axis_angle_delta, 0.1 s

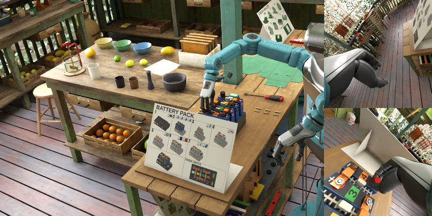R 580 -197 1042, 0 6 -100, 65 76 5, 13, tips 16 30 124, 22 56 125, 5 61 125. L 448 432 1195, 1 0 -100, -100 -1 -1, 43, tips 15 -18 125, 21 -76 126, 5 -76 126. Base. Camera 882 1382 2036, -4 -86 -51, -98 12 -12

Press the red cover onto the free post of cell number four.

right position: 0.0 -0.1 0.2; rotation: -0.43 0.90 0.09 0.6; gripper: 0.0; thumb: 0.2 2.5 -0.9; index: -0.2 -1.6 -0.7; middle: 0.0 -0.8 -0.3
left position: 0.1 0.0 0.0; rotation: 0.32 0.95 0.02 0.1; gripper: 4.3; thumb: 0.0 0.0 0.0; index: 0.0 0.0 0.0
base: 0.0 0.0 0.0
